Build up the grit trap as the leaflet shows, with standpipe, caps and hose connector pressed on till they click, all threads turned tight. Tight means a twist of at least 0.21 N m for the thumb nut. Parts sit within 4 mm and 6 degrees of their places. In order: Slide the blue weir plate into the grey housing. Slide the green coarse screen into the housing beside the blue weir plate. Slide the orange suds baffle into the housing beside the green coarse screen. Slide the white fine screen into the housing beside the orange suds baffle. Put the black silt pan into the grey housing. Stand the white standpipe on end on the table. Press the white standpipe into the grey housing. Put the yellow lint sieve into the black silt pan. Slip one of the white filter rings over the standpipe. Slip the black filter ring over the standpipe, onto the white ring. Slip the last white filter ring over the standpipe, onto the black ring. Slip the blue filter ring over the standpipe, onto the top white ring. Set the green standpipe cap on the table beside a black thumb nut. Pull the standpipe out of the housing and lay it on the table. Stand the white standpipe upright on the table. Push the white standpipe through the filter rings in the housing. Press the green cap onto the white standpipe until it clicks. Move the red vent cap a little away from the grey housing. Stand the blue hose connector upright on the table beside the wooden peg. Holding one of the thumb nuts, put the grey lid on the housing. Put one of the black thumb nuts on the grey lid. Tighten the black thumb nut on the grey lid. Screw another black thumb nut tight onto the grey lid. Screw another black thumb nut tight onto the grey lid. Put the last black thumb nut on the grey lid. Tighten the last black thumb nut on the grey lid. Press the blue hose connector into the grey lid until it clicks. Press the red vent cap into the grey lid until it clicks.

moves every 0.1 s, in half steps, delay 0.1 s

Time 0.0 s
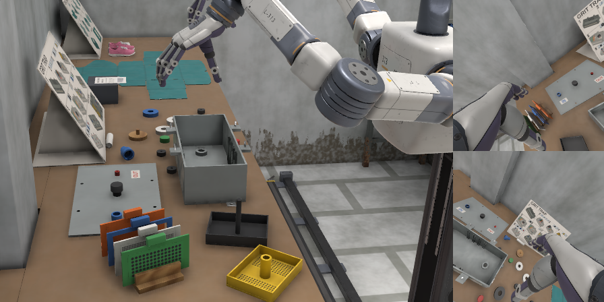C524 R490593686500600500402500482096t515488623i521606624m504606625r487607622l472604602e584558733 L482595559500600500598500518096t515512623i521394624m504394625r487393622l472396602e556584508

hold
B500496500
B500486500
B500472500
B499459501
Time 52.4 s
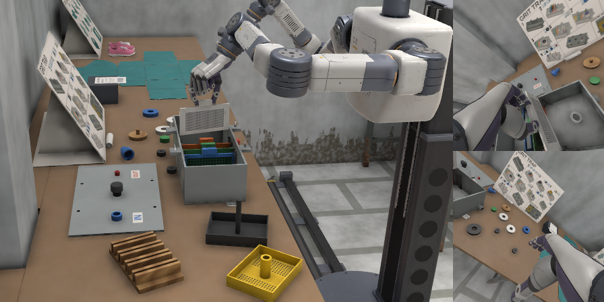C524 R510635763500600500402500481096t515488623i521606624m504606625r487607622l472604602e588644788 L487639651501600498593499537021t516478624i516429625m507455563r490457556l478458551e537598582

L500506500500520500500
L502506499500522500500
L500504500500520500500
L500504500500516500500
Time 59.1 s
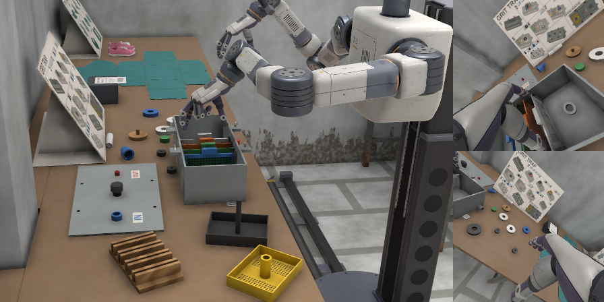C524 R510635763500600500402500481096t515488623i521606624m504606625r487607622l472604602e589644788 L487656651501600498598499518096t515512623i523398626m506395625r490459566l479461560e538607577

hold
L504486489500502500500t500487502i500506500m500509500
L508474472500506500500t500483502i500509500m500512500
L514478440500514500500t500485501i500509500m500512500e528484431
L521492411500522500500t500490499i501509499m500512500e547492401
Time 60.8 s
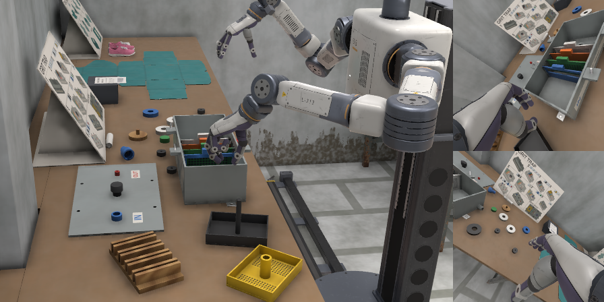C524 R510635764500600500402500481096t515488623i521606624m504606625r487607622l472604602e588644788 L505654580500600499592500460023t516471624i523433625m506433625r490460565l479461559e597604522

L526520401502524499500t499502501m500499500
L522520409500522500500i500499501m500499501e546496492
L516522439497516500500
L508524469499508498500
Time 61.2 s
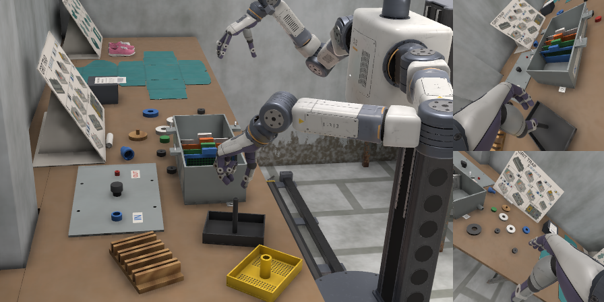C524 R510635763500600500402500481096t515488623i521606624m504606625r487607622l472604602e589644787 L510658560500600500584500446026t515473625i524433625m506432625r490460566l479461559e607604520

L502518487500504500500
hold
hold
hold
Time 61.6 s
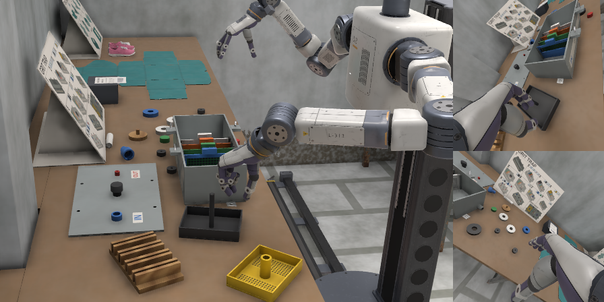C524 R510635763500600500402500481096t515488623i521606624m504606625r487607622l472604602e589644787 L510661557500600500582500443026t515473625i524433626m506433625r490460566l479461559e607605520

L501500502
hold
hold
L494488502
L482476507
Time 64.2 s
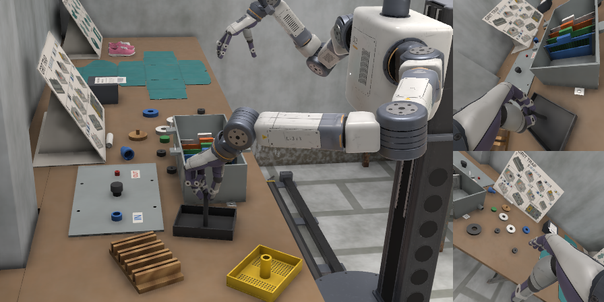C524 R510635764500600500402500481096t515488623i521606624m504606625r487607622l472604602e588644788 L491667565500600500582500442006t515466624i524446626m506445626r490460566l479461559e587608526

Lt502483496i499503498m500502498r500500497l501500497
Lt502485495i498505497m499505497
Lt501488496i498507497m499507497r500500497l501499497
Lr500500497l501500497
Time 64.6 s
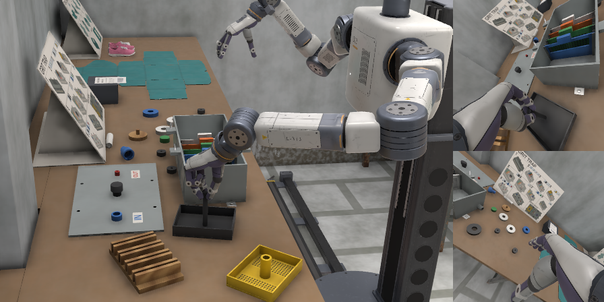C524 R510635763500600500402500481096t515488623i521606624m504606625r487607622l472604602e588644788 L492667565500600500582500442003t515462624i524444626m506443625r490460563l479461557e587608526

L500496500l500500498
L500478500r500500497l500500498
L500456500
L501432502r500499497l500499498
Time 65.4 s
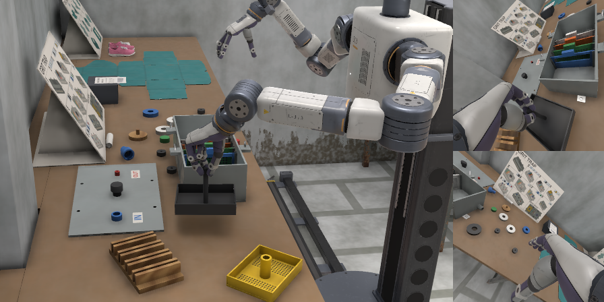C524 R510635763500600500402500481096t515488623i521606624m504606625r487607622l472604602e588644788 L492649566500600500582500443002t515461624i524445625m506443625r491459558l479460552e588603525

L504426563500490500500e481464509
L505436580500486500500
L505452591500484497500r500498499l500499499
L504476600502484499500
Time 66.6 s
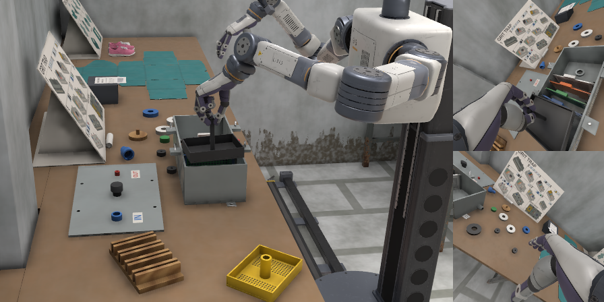C524 R510635763500600500402500481096t515488623i521606624m504606625r487607622l472604602e588644788 L494638609501600500594499465002t515461624i524446625m506443625r490457555l478458551e569594536

hold
hold
L502498499503504503500
L504498499502510506500
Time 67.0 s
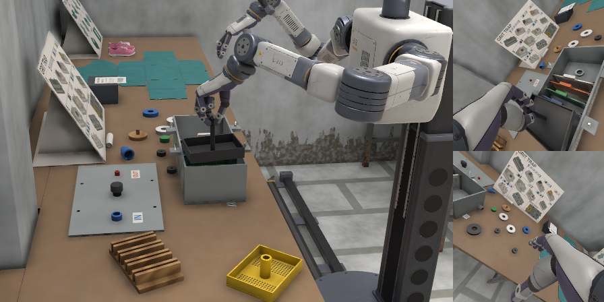C524 R510635764500600500402500481096t515488623i521606624m504606625r487607622l472604602e588644788 L494638609501600500594499465002t515461624i524446625m506443625r490457555l478458551e569594536

L506500498502514506500
L504500499503514503500
L502500499501508502500
hold
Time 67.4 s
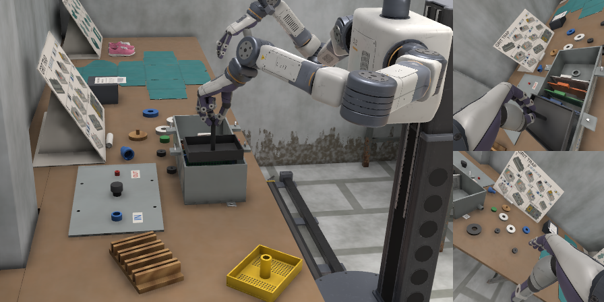C524 R510635763500600500402500481096t515488623i521606624m504606625r487607622l472604602e588644788 L495638609497600502590503457002t515461624i524446625m506443625r490457555l478458551e571596534

hold
hold
hold
L501502502500502500500
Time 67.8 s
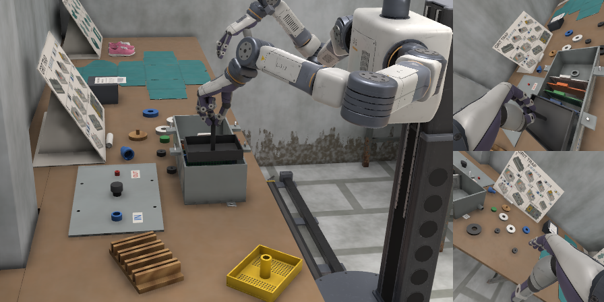C524 R510635763500600500402500481096t515488623i521606624m504606625r487607622l472604602e588644788 L495638609497600502590504456002t515461624i524446625m506443625r490457555l478458551e571596534

L501506502
L501508502502502499500
L500510500
L500510500
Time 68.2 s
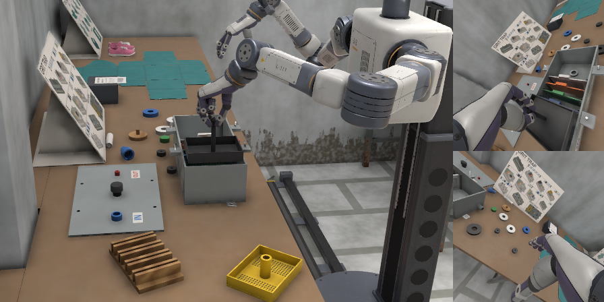C524 R510635763500600500402500481096t515488623i521606624m504606625r487607622l472604602e588644788 L495639609497600502589503455002t515461624i524446625m506443625r490457555l478458551e571596534

L500510500
L500510500
L500510500
L500510500
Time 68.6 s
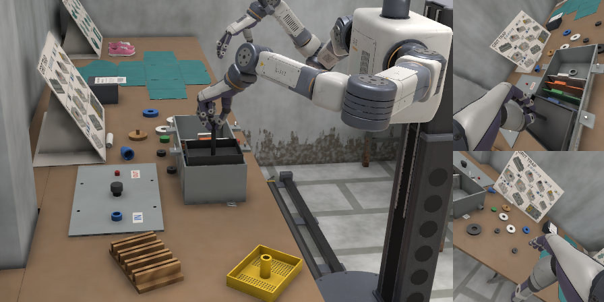C524 R510635763500600500402500481096t515488623i521606624m504606625r487607622l472604602e588644788 L495641609497600502589503455002t515461624i524446625m506443625r490457555l478458551e572597534

L500510500
L500510500
L500510500
L500510500t500490496m500507496
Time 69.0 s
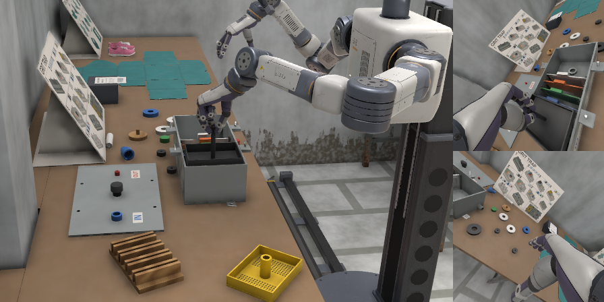C524 R510635763500600500402500481096t515488623i521606624m504606625r487607622l472604602e588644788 L495644609497600503589503455002t515461624i524446625m506443625r490457555l478458551e572599534

L502510499
L502508499
L500504500
hold
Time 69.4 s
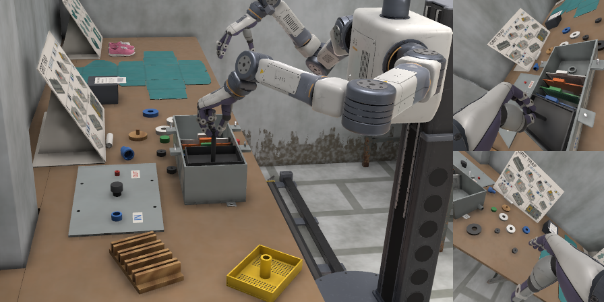C524 R510635763500600500402500481096t515488623i521606624m504606625r487607622l472604602e588644788 L495646609497600502589503455002t515462624i524446625m506444625r490457555l478458551e572600533

hold
L501518502
L501538502
L500552500
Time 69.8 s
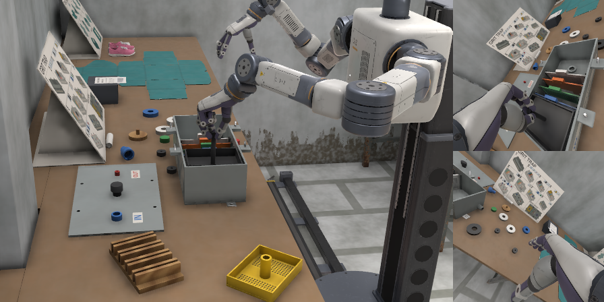C524 R510635764500600500402500481096t515488623i521606624m504606625r487607622l472604602e588644788 L495650609497600502589503455002t515462624i524446625m506444625r490457555l478458551e572602533

L499556498e500518500
L500558500
L501554502
L500540500
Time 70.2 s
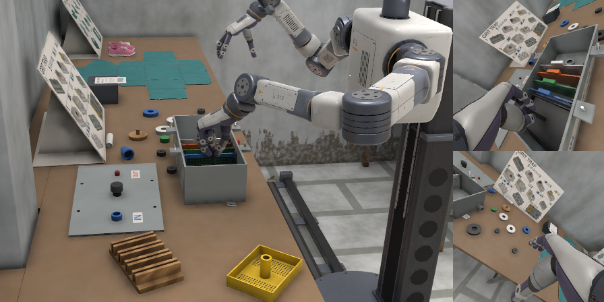C524 R510635763500600500402500481096t515488623i521606624m504606625r487607622l472604602e588644788 L495662609498600503589503455002t515462624i524446625m506444625r490457555l478458551e571606534

L500524500
L500512500
hold
L500498500
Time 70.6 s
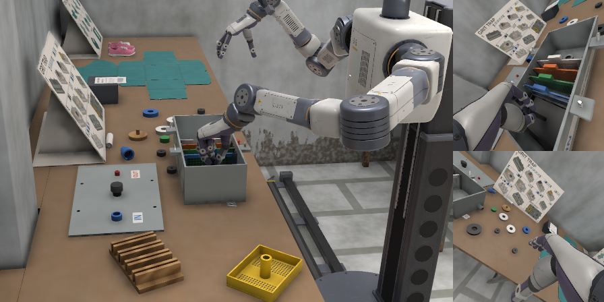C524 R510635763500600500402500481096t515488623i521606624m504606625r487607622l472604602e588644788 L495666609498600503589503455002t515462624i524446625m506444625r490457555l478458551e571608534

hold
hold
hold
Lt500494499i499503499m500503499
Lt500499500i500501500m500501500
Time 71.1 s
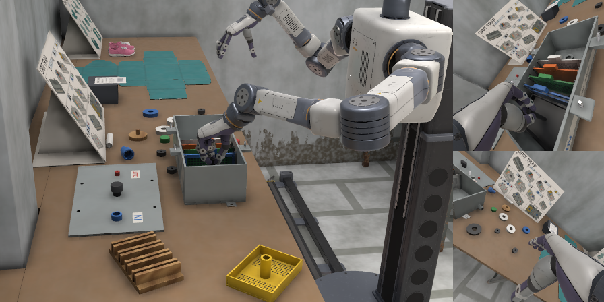C524 R510635763500600500402500481096t515488623i521606624m504606625r487607622l472604602e588644788 L495665609497600503589503455002t515462624i524446625m506444625r490457555l478458551e571608534

Lt500502500i500498500m500498500
Lt500504500i500496500m500496500
Lt500509500i501488500m500491500r500501502l500501501
Li501487500m500490500r500504504l501503503
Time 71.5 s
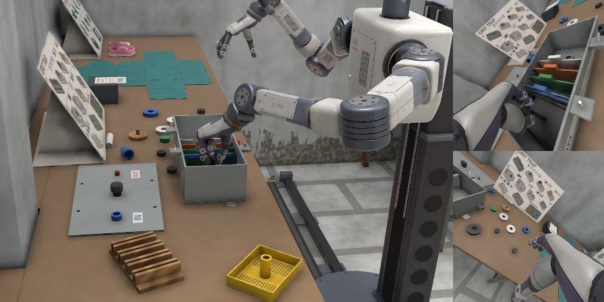C524 R510635763500600500402500481096t515488623i521606624m504606625r487607622l472604602e588644788 L495665609497600503589504455009t515465624i524443625m506440625r490457555l478458551e571608534

Li499492500m500495500r500501505l501502506
Li499498500r500501503l501501504
Li499501500r500500506l500500502
Ll500500502
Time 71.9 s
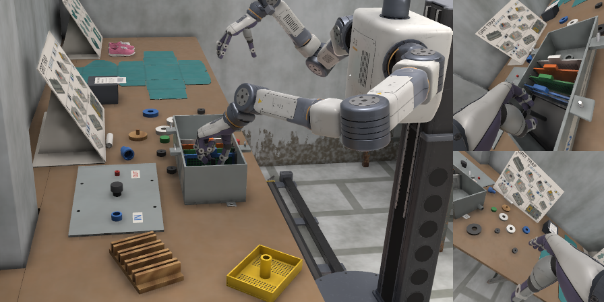C524 R510635763500600500402500481096t515488623i521606624m504606625r487607622l472604602e588644788 L495665609497600503589504455024t515472624i524433625m506434625r490459561l478460556e571608534

Lr500501504
Lr500500502
Ll500500502
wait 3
Ll501501501
hold
hold
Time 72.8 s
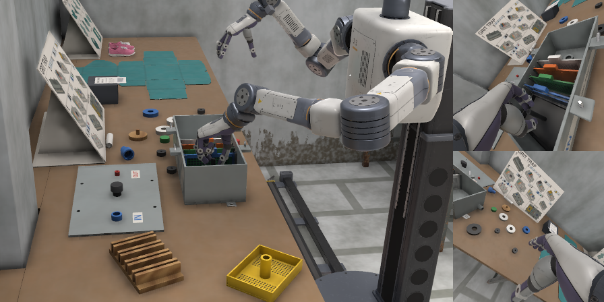C524 R510635763500600500402500481096t515488623i521606624m504606625r487607622l472604602e588644788 L495665609497600503589503455024t515472624i524434625m506434625r490460566l479461560e571608534

L503480497
L509460489
L525454465500504500500
L543456439500506500500
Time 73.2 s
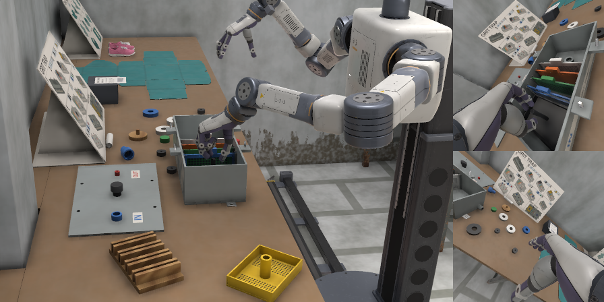C524 R510635764500600500402500481096t515488623i521606624m504606625r487607622l472604602e588644788 L497659606497600502589503454024t515472624i524434625m506434625r490460566l479461560e575605531

L554466425500506500500e584480457
L559474418499506498500e591480459
L559478418499506498500
L560478419499506498500
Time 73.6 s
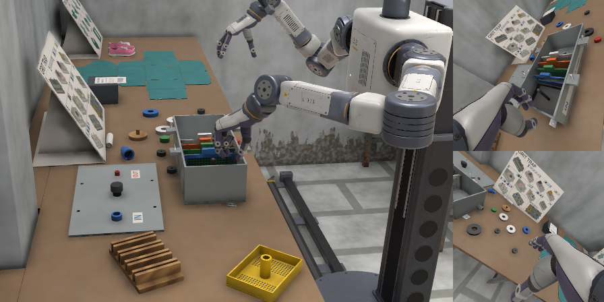C524 R510635763500600500402500481096t515488623i521606624m504606625r487607622l472604602e588644788 L509652589497600502587503450024t515472624i524434625m506434625r490460566l479461560e595602523

L561480418500506497500
L560480417500506497500
L560478417499506498500
L560478417499508498500
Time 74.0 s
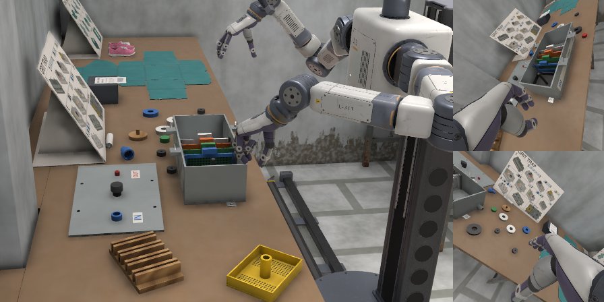C524 R510635763500600500402500481096t515488623i521606624m504606625r487607622l472604602e588644788 L523648571498600502584503446024t515472624i524434625m506434625r490460566l479461560e616601519

L559478418499508498500
L559480418499506498500
L560480417499506498500
L560480417500506497500
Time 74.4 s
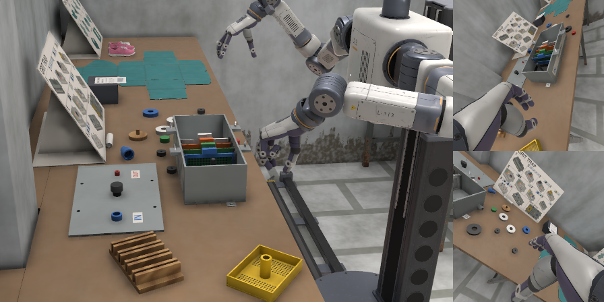C524 R510635764500600500402500481096t515488623i521606624m504606625r487607622l472604602e588644788 L536643553498600501581502442024t515472624i524434625m506434625r490460566l479461560e634601521

L559478418500506497500
L559478418497506497500e550508512
Re498502501 L555480423497506497500e540512513
L551482430499506498500
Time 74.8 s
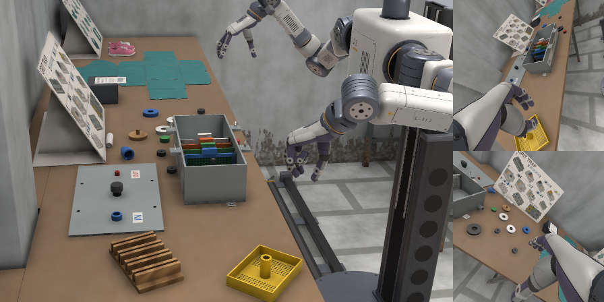C524 R510635763500600500402500481096t515488623i521606624m504606625r487607622l472604602e588645788 L547639538499600501579501439024t515472624i524434625m506434625r490460566l479461560e643602523

L540486445
L525492465499504498500
L511494482
hold
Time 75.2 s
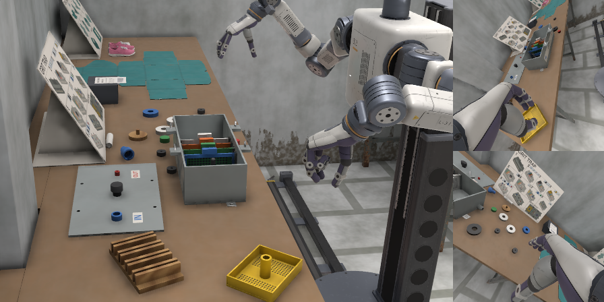C524 R510635763500600500402500481096t515488623i521606624m504606625r487607622l472604602e588645788 L554636527500600500577500436024t515472624i524434625m506434625r490460566l479461560e649603525

hold
hold
L500502500
R500510500e502508499 L500510500e500512500
R500526500e502524499 L500526500e500528500
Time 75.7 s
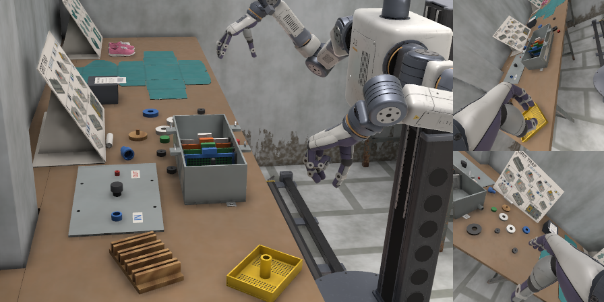C524 R510635764500600500402500481096t515488623i521606624m504606625r487607622l472604602e588645788 L554636527500600500577500436024t515472624i524434625m506434625r490460566l479461560e649603525

R500542500e502540499 L500542500e500538500
R500550500e503548497 L500552500e501544502
R500550500e503546497 L500550500e501542502
R500544500e502542499 L500542500e500540500
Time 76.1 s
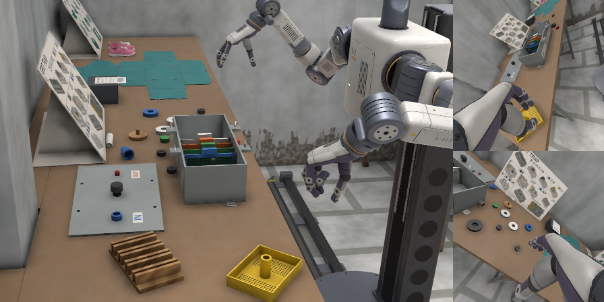C524 R510646764500600500402500481096t515488623i521606624m504606625r487607622l472604602e589655787 L554647527500600500577500436024t515472624i524434625m506434625r490460566l479461560e649612525

R500534500e497536503 L500534500e500540500
R500522500e494526505 L500522500e497536500
hold
hold
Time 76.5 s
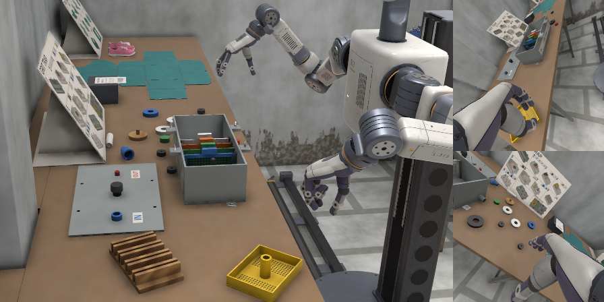C524 R510651763500600500402500481096t515488623i521606624m504606625r487607622l472604602e588660788 L554652527500600500577500436024t515472624i524434625m506434625r490460566l479461560e649619525

hold
hold
hold
Rm500499500
Ri498500500m500485500r500492501l500499501
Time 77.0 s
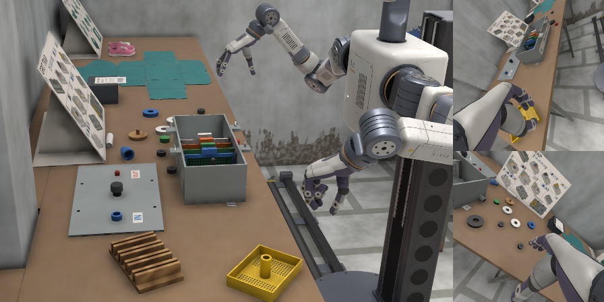C524 R510651764500600500402500481096t515488623i521606624m504606625r487607622l472604602e588660788 L554652527500600500577500436024t515472624i524434625m506434625r490460566l479461560e649619525

Ri496500500m500453485r500462496l502480507
Ri495500500m501445465r502437471l505448498
Rm502458453r502447450l507438471
Ri498500500m502483464r502474452l505459452
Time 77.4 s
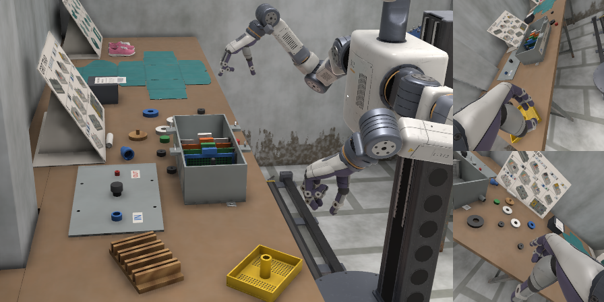C524 R510651764500600500402500481074t515488623i516605624m505548592r489544594l477552600e588660788 L554652527500600500577500436024t515472624i524434625m506434625r490460566l479461560e649619525

Rm501495483r501496473l502487464
Rm501499495l500499485
Rl501500498
R496494495500498500500t500505502i500495502m500500499r500500498l501501496 L500492500
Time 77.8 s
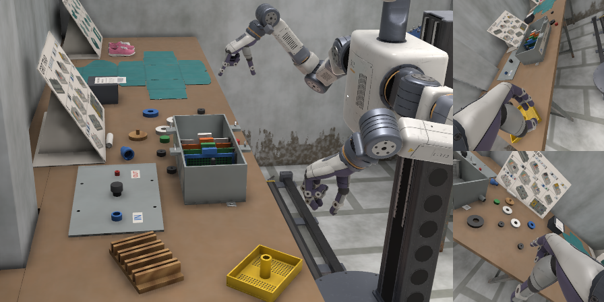C524 R510651764500600500402500481072t515488623i515605624m506544575r490540567l478538563e588660788 L554652527500600500577500436024t515472624i524434625m506434625r490460566l479461560e649619525

R487482488503494500500t500518504i500482504m500500497r500500497 L500476500
R468486475507486502500t500509502i500491502m500500499r500500499 L498454501
R442504455514474504500t500496499i500505499m500500501l500500499 L498432501
R427520439517466507500 L498422501500498500500
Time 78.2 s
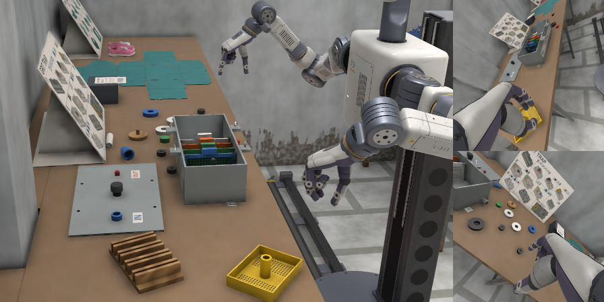C524 R505649760499600504403500474054t515499626i515593627m506544573r490540565l479539560e585656790 L555645527500600500577500436024t515472624i524434625m506434625r490460566l479461560e648619524

R423524435517464507500m500500501 L499422498
R435522443514468507500e469410522 L500438500
R455516463509478508500e482416516 L500466500
R468510472505486506500 L500484500
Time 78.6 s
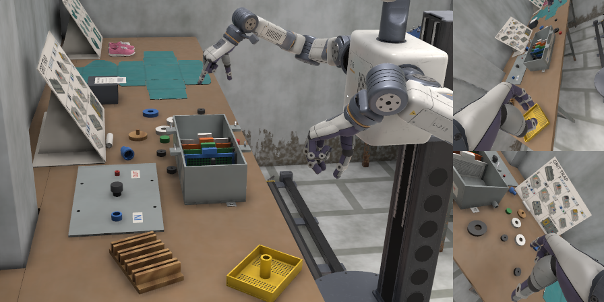C524 R490654748493599515412501452069t515490624i516603624m506544575r490540566l479539560e578638795 L554630527500600500577500437024t515472624i524434625m506434625r490460566l479461560e643618523

R473508478502488506500e487460503 L500490500
R473508478502488506500e472518489 L500490500
R469512476504486505500e458552478 L500490500
R453516464508480506500e440572464 L498494501
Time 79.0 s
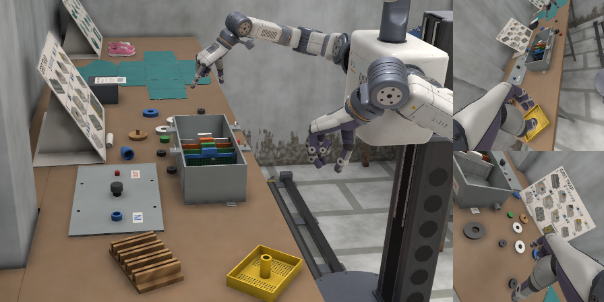C524 R484655743488598517417500444069t515490624i516603624m506544575r490540566l479539560e574630796 L554628527500600500577500437024t515472624i524434625m506434625r490460566l479461560e641618522

R437522449512470511500 L500498500
R425524435515464514500
R425526435515464514500 L499502498
R427526436512464514500
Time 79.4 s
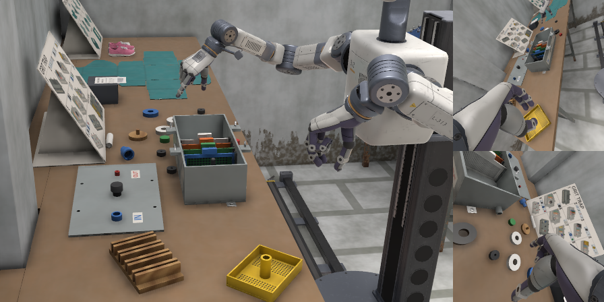C524 R468661730475594522434500425069t515490624i516603624m506544575r490540566l479539560e555647782 L554627527500600500577500437024t515472624i524434625m506434625r490460566l479461560e641617522

R425526438512464516500
R425526441510464518500
R425526441507464518500
R425526441506464519500
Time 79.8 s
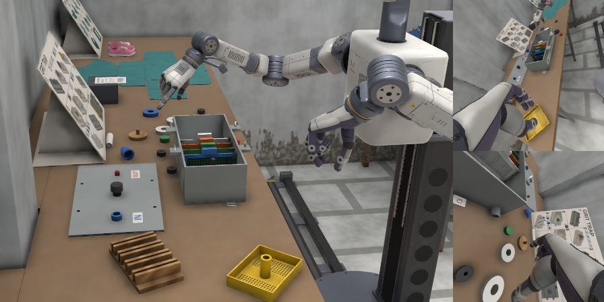C524 R451666717459589520457500410069t515490624i516603624m506544575r490540566l479539560e543653769 L554627527500600500577500437024t515472624i524434625m506434625r490460566l479461560e641617522

R426526442506464519500
R426526442506464519500
R423526442503464519500
R423526442501464520500
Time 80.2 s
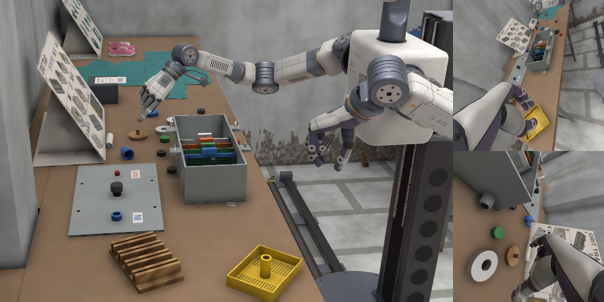C524 R436671705445583512480501402069t515490624i516603624m506544575r490540566l479539560e535654759 L554627527500600500577500437024t515472624i524434625m506434625r490460566l479461560e641617522

R425528443501466520500
R427528446500466518500
R433524452499468517500
R449524465498478513500
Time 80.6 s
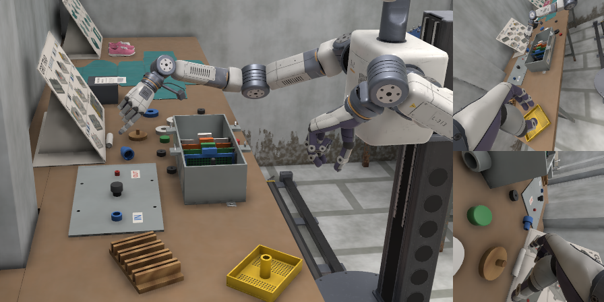C524 R420676692433574496506500400069t515490624i516603624m506544575r490540566l479539560e525653742 L554627527500600500577500437024t515472624i524434625m506434625r490460566l479461560e641617522

R473526481499488508500
R489520494
hold
hold
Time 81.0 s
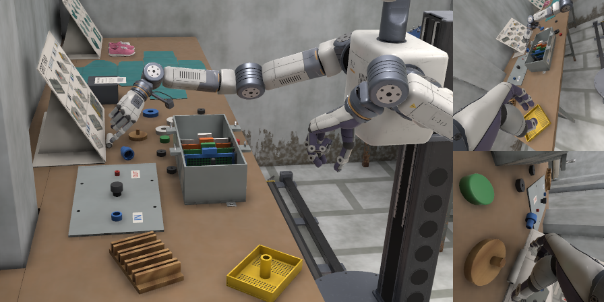C524 R414680688430571490514500401069t515490624i516603624m506544575r490540566l479539560e521649732 L554627527500600500577500437024t515472624i524434625m506434625r490460566l479461560e641617522

R501500502500500500500
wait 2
R496512501t500504501i499496501
R491524502t500507501i499492501
R489526499
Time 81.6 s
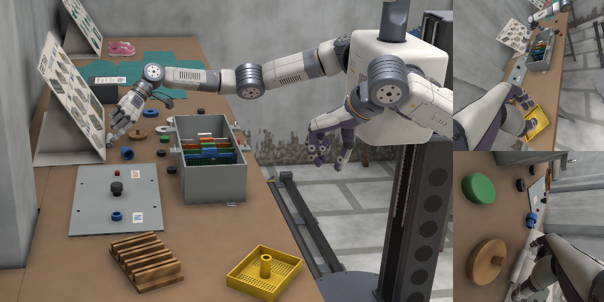C524 R414682688430571490514500401066t515492624i515601625m506544575r490540566l479539560e520649730 L554627527500600500577500437024t515472624i524434625m506434625r490460566l479461560e641617522

R490522498t500504500i500495500
R496512498t500503500i501496500
R498506501t500503500i500496500
Rt500504500i500496500
